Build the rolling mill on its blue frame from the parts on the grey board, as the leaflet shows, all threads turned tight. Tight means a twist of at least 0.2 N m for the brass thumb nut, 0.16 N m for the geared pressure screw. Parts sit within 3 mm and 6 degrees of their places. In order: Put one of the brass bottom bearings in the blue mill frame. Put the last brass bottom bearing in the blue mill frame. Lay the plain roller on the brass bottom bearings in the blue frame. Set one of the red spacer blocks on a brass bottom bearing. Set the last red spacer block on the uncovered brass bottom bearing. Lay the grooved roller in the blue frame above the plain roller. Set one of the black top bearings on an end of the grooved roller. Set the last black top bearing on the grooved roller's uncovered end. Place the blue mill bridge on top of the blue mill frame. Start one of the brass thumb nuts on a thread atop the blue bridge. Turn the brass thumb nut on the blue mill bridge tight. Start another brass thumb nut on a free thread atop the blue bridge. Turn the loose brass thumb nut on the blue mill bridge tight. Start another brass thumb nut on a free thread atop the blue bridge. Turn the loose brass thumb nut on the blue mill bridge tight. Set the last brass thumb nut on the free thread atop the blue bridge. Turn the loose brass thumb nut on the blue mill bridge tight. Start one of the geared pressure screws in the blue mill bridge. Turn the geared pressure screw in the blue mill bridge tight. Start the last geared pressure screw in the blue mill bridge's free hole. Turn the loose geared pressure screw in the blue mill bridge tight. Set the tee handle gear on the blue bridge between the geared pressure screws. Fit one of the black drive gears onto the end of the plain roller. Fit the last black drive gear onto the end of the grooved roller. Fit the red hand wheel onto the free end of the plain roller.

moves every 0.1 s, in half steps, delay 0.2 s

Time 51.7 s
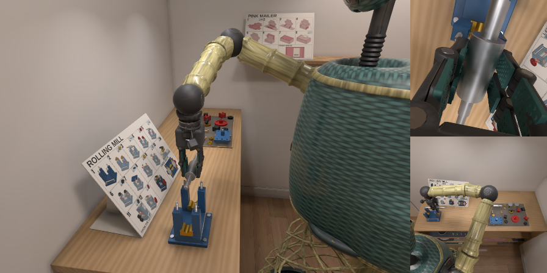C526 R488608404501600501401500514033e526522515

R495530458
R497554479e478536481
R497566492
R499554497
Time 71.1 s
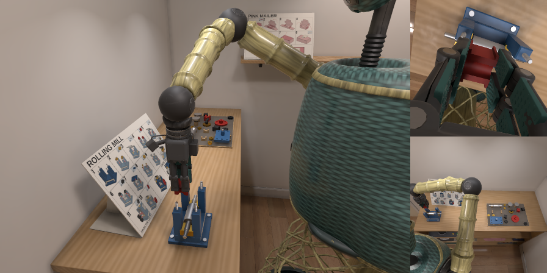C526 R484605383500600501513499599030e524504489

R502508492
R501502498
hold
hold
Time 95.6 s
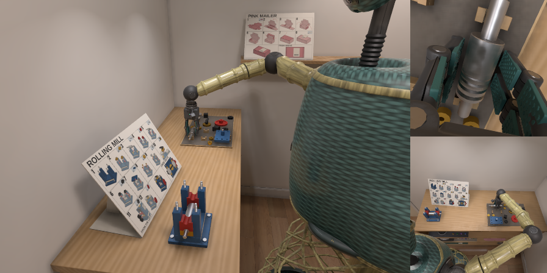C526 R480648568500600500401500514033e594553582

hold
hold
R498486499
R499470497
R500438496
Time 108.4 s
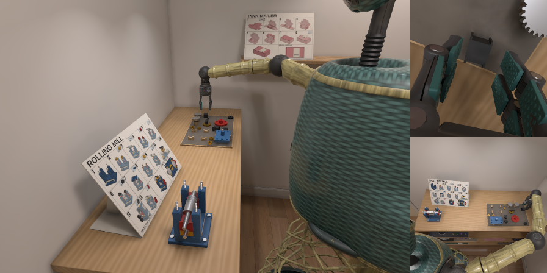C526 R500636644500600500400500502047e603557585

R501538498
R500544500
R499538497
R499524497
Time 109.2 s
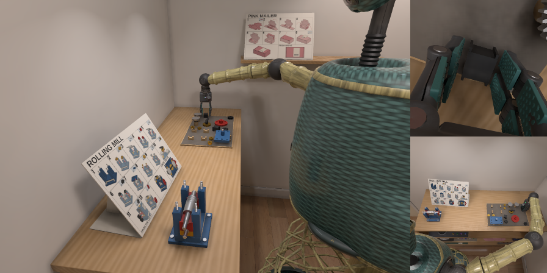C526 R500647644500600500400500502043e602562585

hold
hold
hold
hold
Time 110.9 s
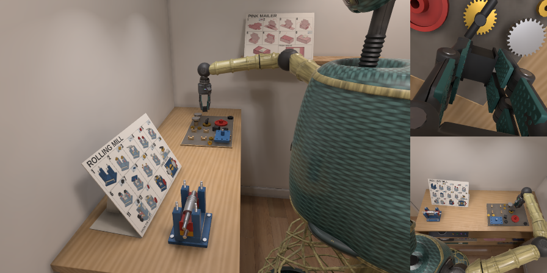C526 R498625610500600501401500486031e615549586

R490484371498478499500
R490484371498478499500
R491484370498478499500
R491486370498478499500e480490495
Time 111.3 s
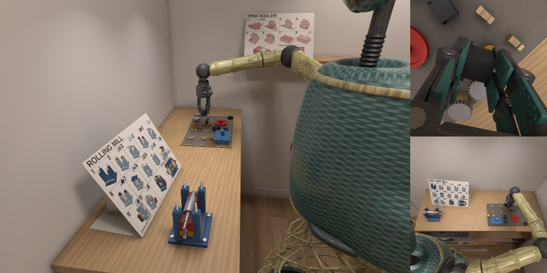C526 R496621579500600501405500468031e616545585

R490486371498478499500e474492494
R492484372498478499500
R491484370498478499500
R491484370498478499500
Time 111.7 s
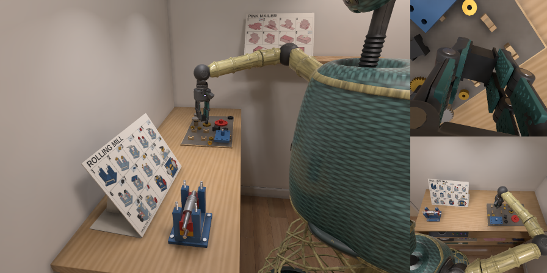C526 R495619555500600501411500455031e611542584

R490486371498478499500
R490486371498478499500
R490488371498478499500e439488480
R491488370497478501500
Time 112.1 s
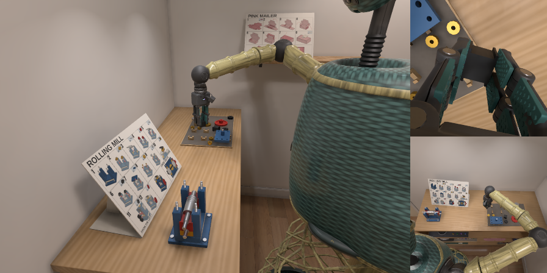C526 R493615523500600501421501439031e599536580

R493488370497478501500
R492486372500478500500
R490486371500478500500
R490486371498478499500e418486454
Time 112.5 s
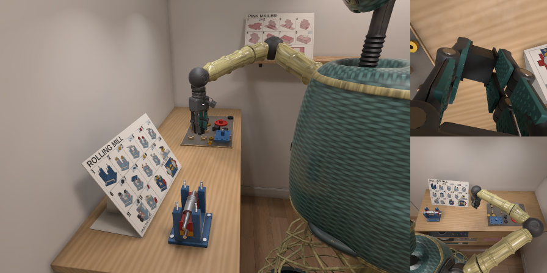C526 R492613495500600501432500427031e584532573

R492488372498478499500e417490452
R492488372498478499500
R492488372500478500500
R493488370499478502500
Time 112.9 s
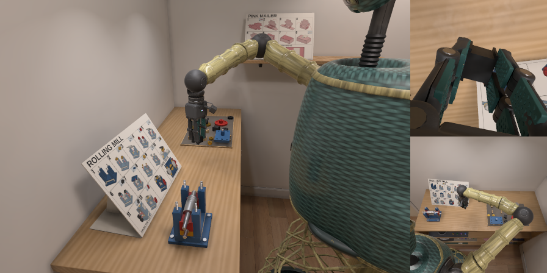C526 R490610467500600501445501416031e565529562

R492488372497478501500
R491488374498478499500
R491490374500480500500
R492488372500480500500e424498413
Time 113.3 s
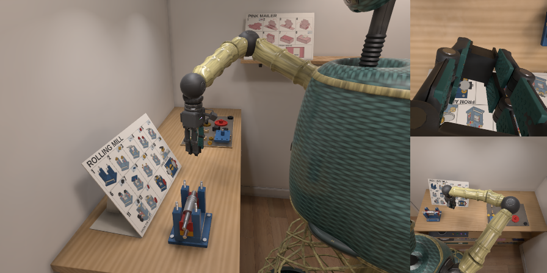C526 R488608439500600500460501408031e546525545

R494488373497478501500
R493490375497478501500
R491492374500478500500
R491494374500480500500
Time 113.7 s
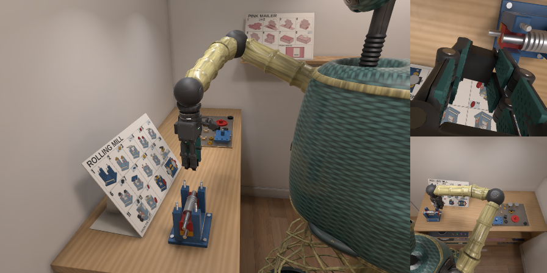C526 R487606411501600500476500403031e530525524

R492498377499484502500
R494498395
R495500418497496501500
R495506449
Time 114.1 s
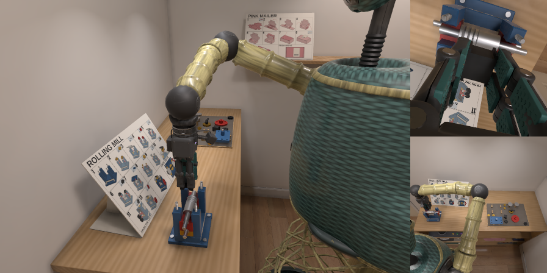C526 R485605388500600501485501401031e519525502

R498510477
R499506493
hold
hold
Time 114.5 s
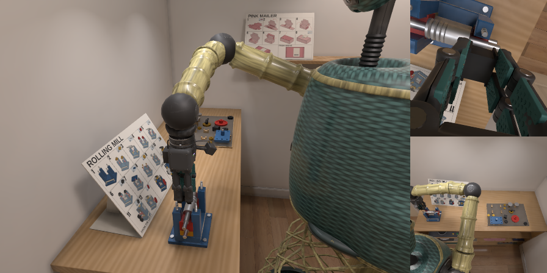C526 R485607381500600500486500401031e516526495

R500500500
hold
R503502504
hold
hold
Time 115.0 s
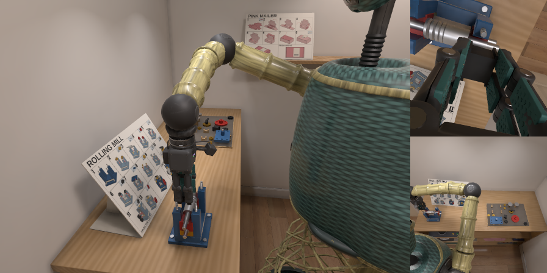C526 R485607381500600500486500401031e516526495

hold
R500508500
R500520500
R500532500
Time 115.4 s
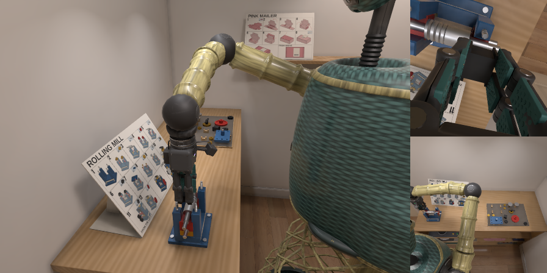C526 R485608381500600500486500401031e516527496

R500536500
R501530498
R501522498
R500518500
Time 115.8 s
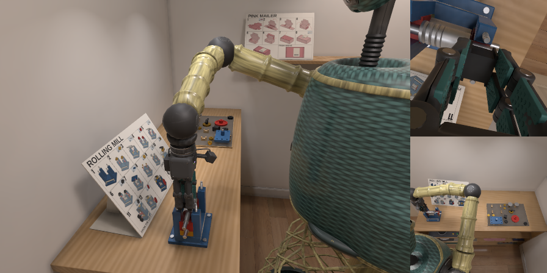C526 R485616381500600500486500401031e514530495

R500518500
R500526500
R500530500
R500524500
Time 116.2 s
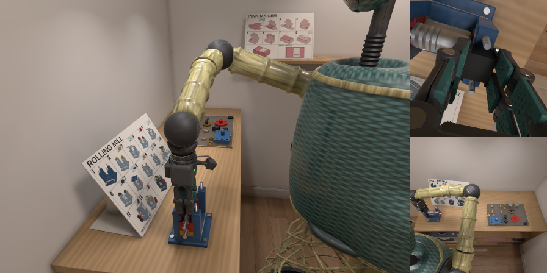C526 R485621381500600500486500401031e514533494

R500514500
hold
hold
R500502500500500500510
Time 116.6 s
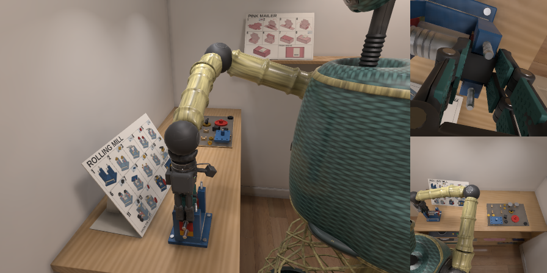C526 R485624381500600500486500401031e513535494

hold
hold
hold
hold
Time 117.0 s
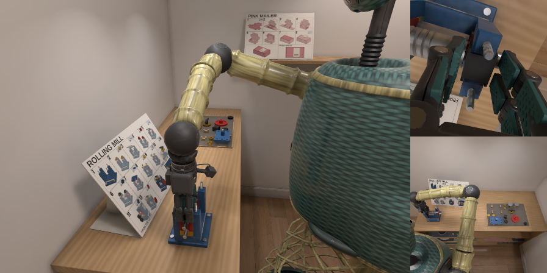C526 R485625381500600500486500401041e513535494

hold
R502488501
R502470501
R500444500
R501426503500500500503
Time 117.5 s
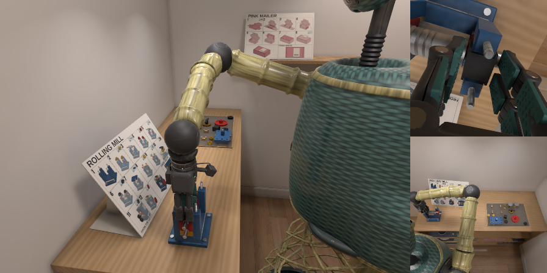C526 R485620381500600500486500401041e513533495

R504434515
R506454534
R509480564500502500500
R513500590500504500500
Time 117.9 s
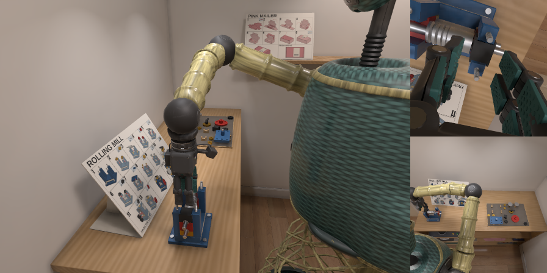C526 R486608385500600500486500401044e517527499

R517510610501506498500
R520512622501506498500
R520514627500506500500
R520514627500506500500
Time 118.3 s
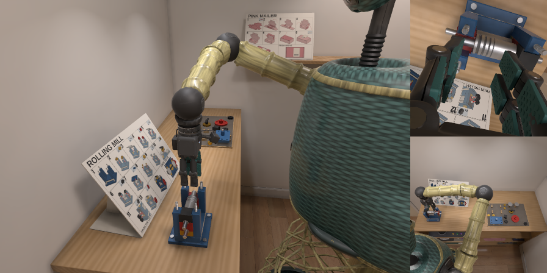C526 R489609408500600500482500402044e527527520

R521516625501506498500
R521518625503506499500
R521518625503506499500
R521518625501506498500
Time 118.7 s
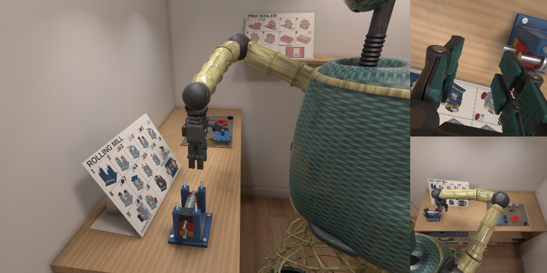C526 R494613439500600500477500403044e543529543

R519518624500506500500
R518518626502506501500
R518516626503508499500
R521518625501508498500e597524566
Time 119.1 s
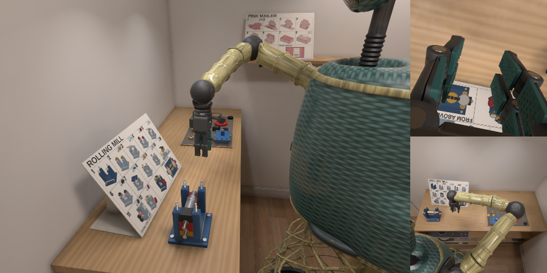C526 R498617467500600499473499404044e563533562

R521518625501506498500e601528563
R520518627503506499500e597524552
R518516626502506501500
R519516624502506501500
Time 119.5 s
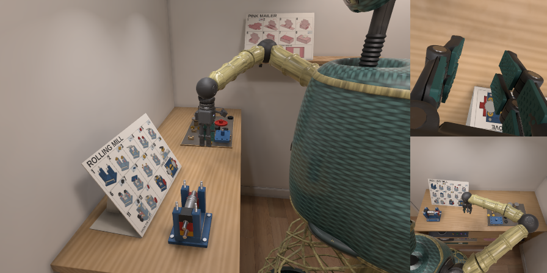C526 R502621492500600499468499405044e585538576

R519516624503506499500
R518514626503506499500e586524528
R519516624502506501500
R519516624502508501500
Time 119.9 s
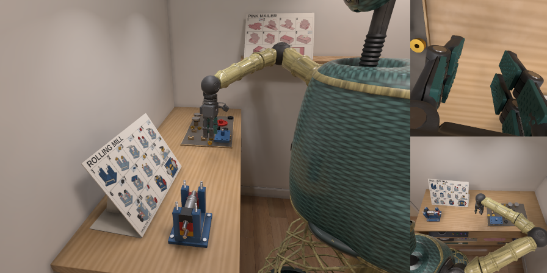C526 R507625523500600499464500407044e606543583

R519514624
R518516626501506498500
R518516626500508500500e560522509
R519516624502508501500e552526507
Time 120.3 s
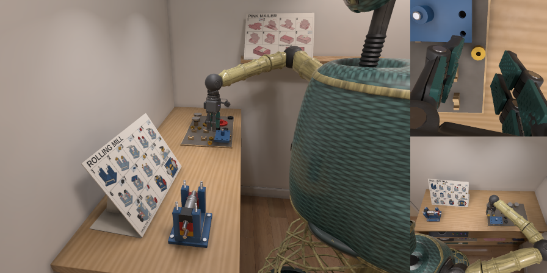C526 R511629551500600499459499409044e622547587

R520516622
R517518619503504499500
R513518599
R511518576502502501500
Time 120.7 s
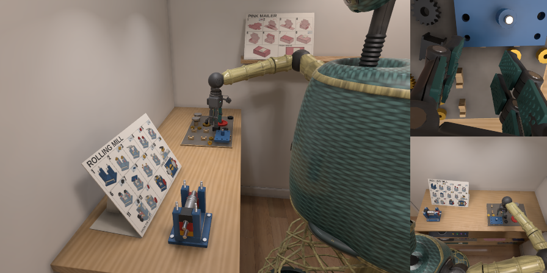C526 R515633577500600499455499411044e633552588

R505522545
R501524516
R497516501
hold
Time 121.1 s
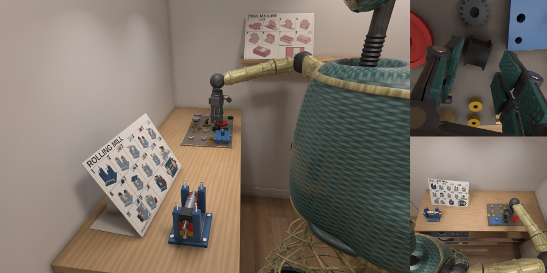C526 R517638586500600499455499411044e635554588

hold
hold
hold
hold
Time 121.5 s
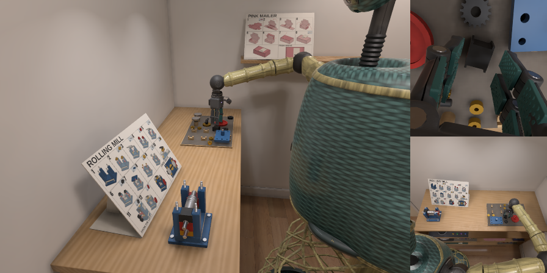C526 R517638586500600500455500411044e635554588

R499498497
R499496497
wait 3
R498508499500500500495
R498520499
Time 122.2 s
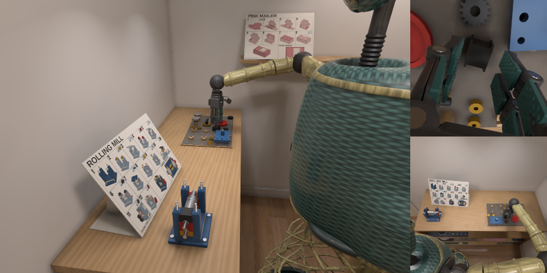C526 R516638586500600500455500411044e634554588

R498532499
R498536499
R498530499
R500520500
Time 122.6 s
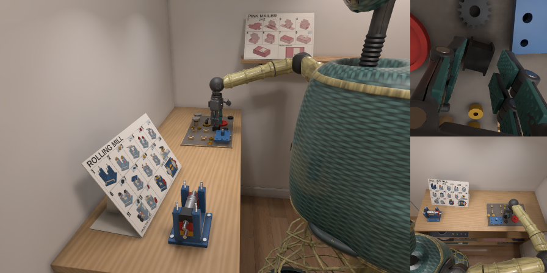C526 R516643586500600500455500411039e633556588

R500510500
hold
hold
R501498498500502500481
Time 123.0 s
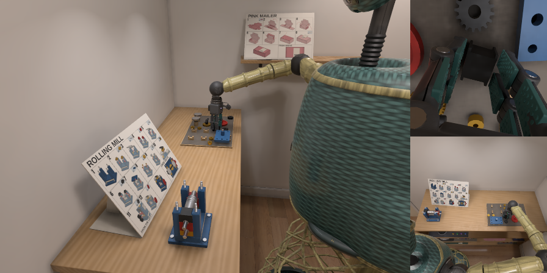C526 R516647586500600500455500411039e632557588

hold
hold
hold
hold
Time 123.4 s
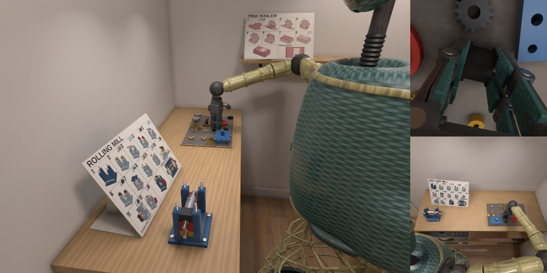C526 R516647586500600500454500411031e633557588

hold
R498486499
R498468499e504498500
R500440496
R500420491
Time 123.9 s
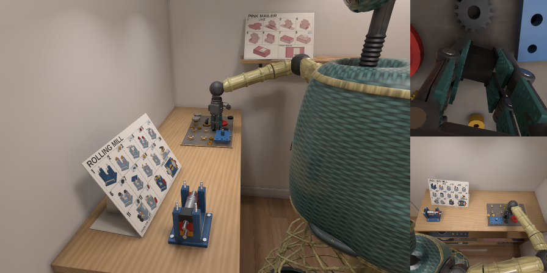C526 R516645586500600500454500411031e633557588

R496424476501498498500
R493444459501498498500
R489466435500498500500
R484480413500496500500
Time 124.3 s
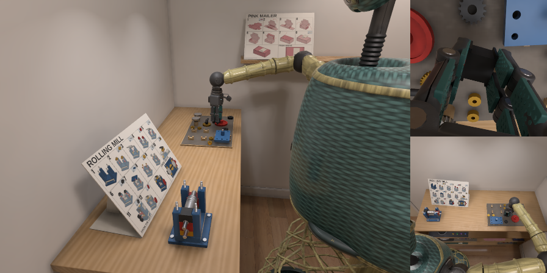C526 R515630581500600500455500411031e634551588

R482484392500494500500
R478482377500492500500e460486496
R478482373500492500500e453486496
R480484373498494499500e443484493
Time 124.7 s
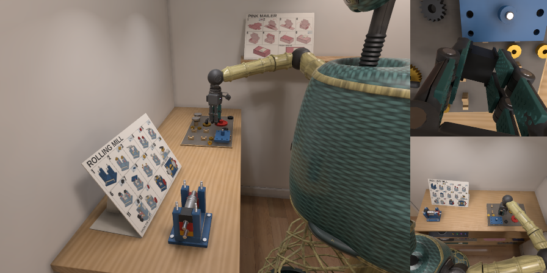C526 R512626558500600501459501409031e627548587

R480482373498494499500e438478491
R479482371498492499500e429476486
R479482371498492499500e424478484
R479482371498492499500e419478479
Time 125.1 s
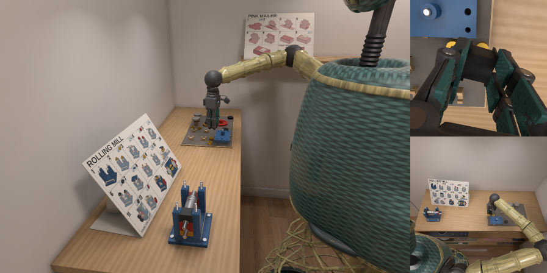C526 R508622531500600501464501407031e613543585

R478482373497492501500e414476472
R480482373499494502500e413478470
R481482372500494500500
R478482373498492499500
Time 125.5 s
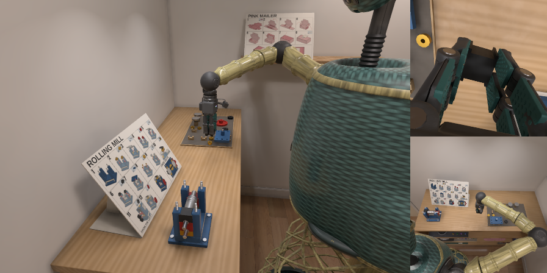C526 R503618503500600501469500405031e594538579

R478482373498492499500
R480480373497492501500
R480480373499492502500e405482439
R480482373500494500500
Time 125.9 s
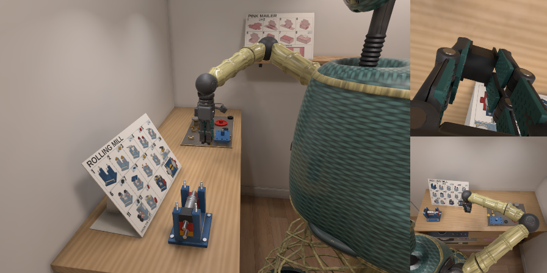C526 R500615478500600500473501404031e572531567

R478482373498494499500
R478480373497492501500
R479480375499492502500
R479480375500492500500
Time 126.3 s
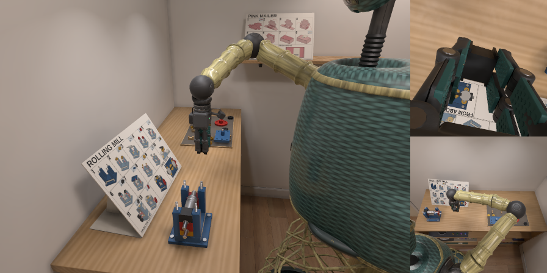C526 R495611450500600500479500402031e551527550

R479480375498494499500
R480482378497494501500
R483486395
R487492416499498502500
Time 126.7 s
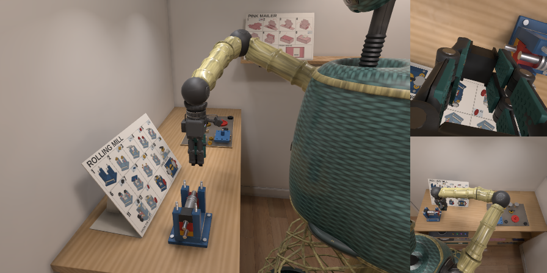C526 R491607420501600500485500401031e534523529

R492502447
R494508475
R497506492
hold
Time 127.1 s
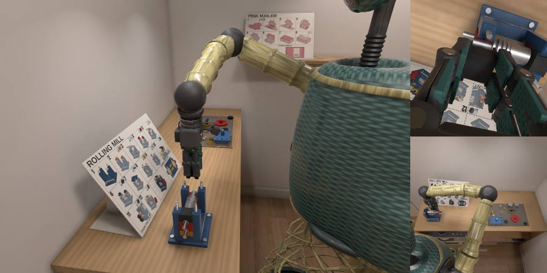C526 R489607406500600500486500401031e527523518

hold
hold
hold
R501500503
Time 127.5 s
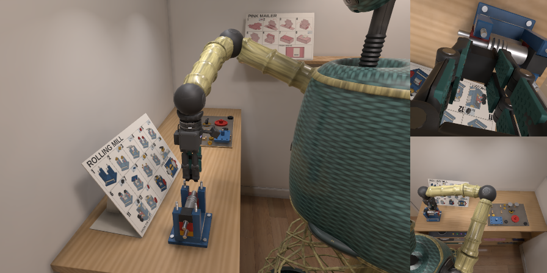C526 R489607406500600500485500401031e527523518

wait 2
R502498501
hold
R500498500
R500504500
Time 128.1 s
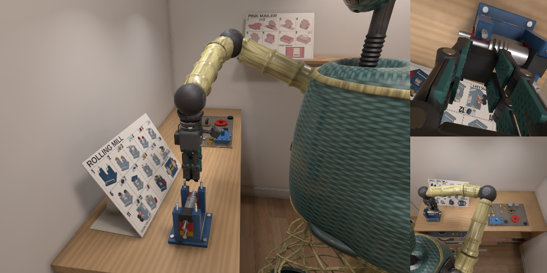C526 R489607407500600500485500401031e527523518

R500514500
R500526500
R500536500
R500536500
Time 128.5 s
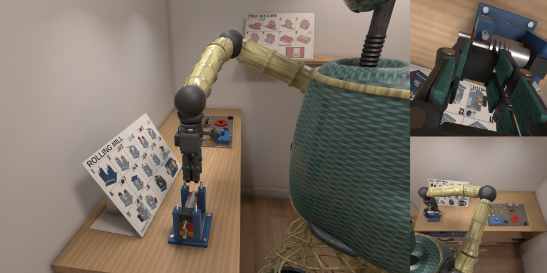C526 R489611407500600500485500401031e526525518

R501526498
R501520498
R500518500
R500522500
